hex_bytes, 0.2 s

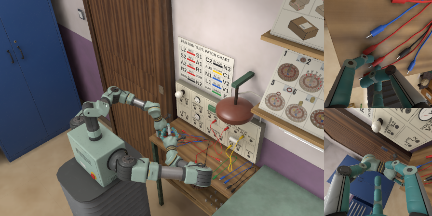R -54 1336 1448, -8 -14 99, -1 99 14, 39, tips 0 -28 146, 24 14 146, -24 14 147. L -85 1533 1585, 25 97 -8, 91 -26 -32, 28, tips 0 -28 102, 16 -10 146, -16 -9 146. Base. Camera 1551, -4 63 78, 100 7 0

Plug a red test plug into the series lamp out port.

800800800800800800B8A800800800800800800800800800800800800800800800F9480080080079C8427D886784A7CC800800800
